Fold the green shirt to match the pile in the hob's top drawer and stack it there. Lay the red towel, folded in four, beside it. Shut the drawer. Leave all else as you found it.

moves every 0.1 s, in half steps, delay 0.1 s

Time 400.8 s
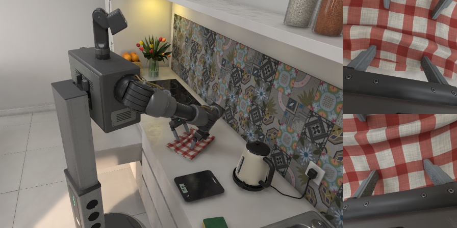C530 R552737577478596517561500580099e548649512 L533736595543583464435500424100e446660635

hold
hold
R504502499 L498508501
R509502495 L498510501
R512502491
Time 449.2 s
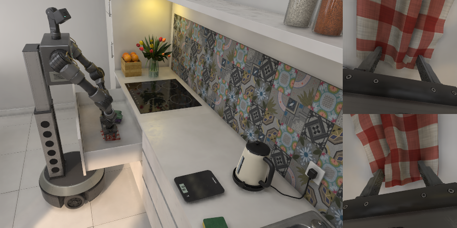C530 R386825707493596527593496537075e392707652 L372826741506600493407503463076e349707780

R503502501500500500505 L503502501500500500505
R505502502500500500511 L504502500500500500511
R507502502 L505502502
R507502502500500500505 L507502502500500500514
R509502501 L507502502
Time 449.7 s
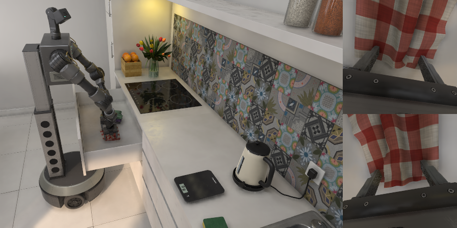C530 R387825707493596526593497537091e392707653 L373826741506600493407503463092e349707780

R507502502500500500506 L507502502500500500505
R510502503 L508502504
R508502504500500500505 L507502502500500500506
R510502503 L510502503
R507502502 L507502502
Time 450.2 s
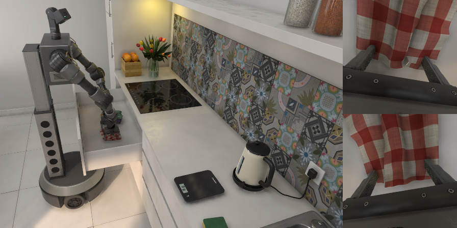C530 R388825708492596526593498537102e392707654 L375826742505600493407502463103e350707779

hold
hold
hold
R503496501 L502496499
R503490501 L502490499
R503482501 L502482499
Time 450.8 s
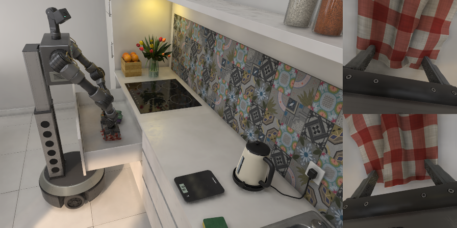C530 R389825708492596526593498537102e392707654 L375825742505600493407503463103e350707779

R502478499500500500490 L500476500500500500490
R500476500501500502467 L500472500500500500467
R498476501501500502460 L500474500501500502460
R498474501501500502460 L497476499499500503460
R495476498501500502460 L497476499499500503460
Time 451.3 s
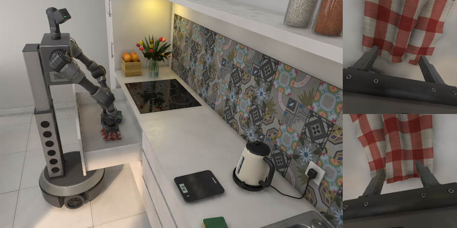C530 R389820708492596526593498537061e396704651 L375820742505600493407502463082e351704784

R490478497499498503466 L498478501499500503460
R488482496498500501470 L499480498498500501460
R490484497 L497486499498500501463
R492490496501500502500 L496490500
R496494500 L498494501501500502500
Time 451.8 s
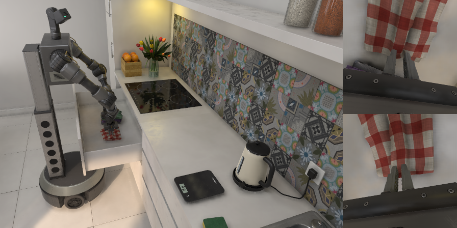C530 R387815707491596526593499536009e400701648 L375815742504600492407501463010e352702788

hold
hold
hold
R497506499500500500503 L499506498
R492514496498500501503 L499514498500500500503
R490524495498500501503 L499522498500500500503
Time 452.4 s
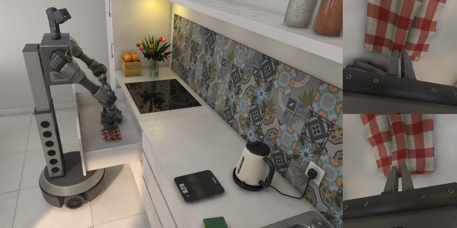C530 R386815707490596526593500537009e400701647 L375815742503600492407500463007e352702788

R490528497500500500503 L499526498500502500503
R493530498500502500495 L501530497499502498503
R496528500 L504530499499500498497
R502524499 L507528502
R504520500 L509524501500500500496
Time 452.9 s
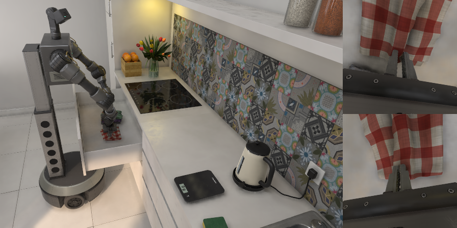C530 R384821706490596526593500536003e395705650 L375821741504600492407501464010e351705783

R504516500 L510518505
R504512500 L508514504500500500504
R503508501 L503510503
hold
hold
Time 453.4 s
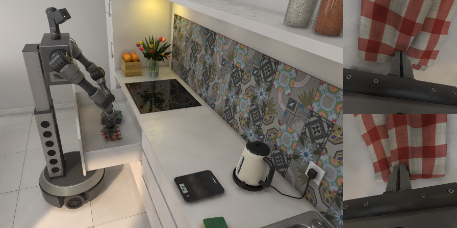C530 R385825707490596526593500536003e392707652 L377825742504600492407501464003e350707778

hold
hold
hold
R497500499 L496502500
R492500496e503496503 L490502497
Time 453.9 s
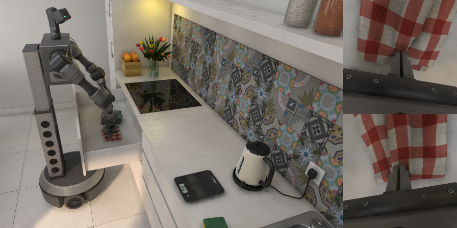C530 R385825707490596526593500536003e392707652 L377825742504600492407501464003e350707778

R487500494e504498499 L483500495
R485500493 L481500494
R485500493 L478500493e500500504
R485500493499498498500 L478500493e500500504
R484500491 L478500493
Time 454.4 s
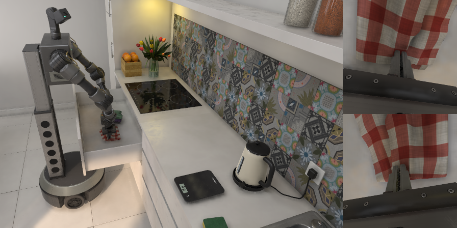C530 R382825705490596526593500536003e393707651 L373825741504600492407501464003e349707780

R484502491 L478502493
R483500494 L478500493501498502500
R483500494 L478500493
R485500493 L481500494
R486500492 L483500495
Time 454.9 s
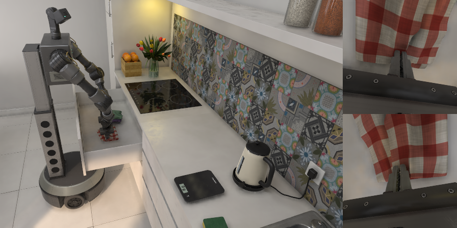C530 R378825703490596525593500537003e392707649 L368825739503600492407500463003e348708781

R489500493 L486500497
R492500496 L489502498
hold
L497500499
R500500500
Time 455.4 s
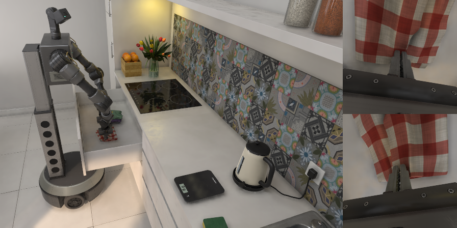C530 R376825702490596525593500537003e392708648 L365825738503600492407500463003e347708782

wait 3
R500492500 L499494498
R500484500501500502500 L499486498498502501500
R500478500 L500480500
R497480499501500502511 L498482501500500500516
R494488500 L493488498
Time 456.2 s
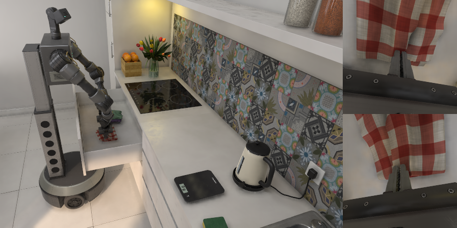C530 R376822702490596525593500537003e394707646 L365823738503600491407499464003e347707784

R489496498500500500522 L485494493500500500532
R486500497 L480498492
R483500495500500500516 L479500491500500500522
R483500495 L480500492
R483500495500500500510 L480500492500500500517
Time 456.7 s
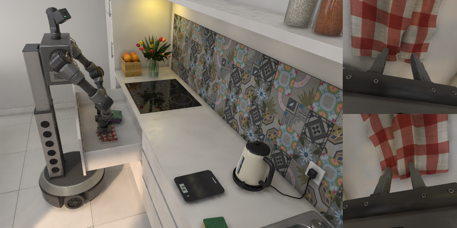C530 R373821702489596526593500537036e394706645 L361821737503600492407500463051e346707786

R483500495 L480500492
R486500497 L480502492
R489504498501500497500 L487504494499500498500
R496508500502500495500 L493508498500500496500
R497510499502500493500 L500510500502500495500
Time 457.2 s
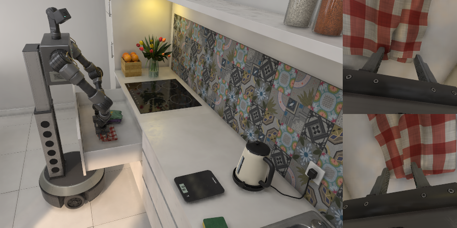C530 R370821701490596526593499537046e393707643 L357822735504600492407500463066e344709786

R500510500504500492500 L500512500502500495500
R500512500 L502510499502500495500
R500512500502500495500 L500510500502500493500
R501510502502500493500 L500510500502500493500e499504492
R500510500504500492500 L498512501502500495500
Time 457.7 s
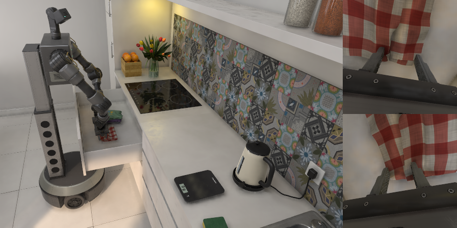C530 R370824701495596528593494537046e391709643 L357824735509599493407506464066e343710785

hold
hold
hold
hold
hold
R499504496499502498496 L500502500501500497493
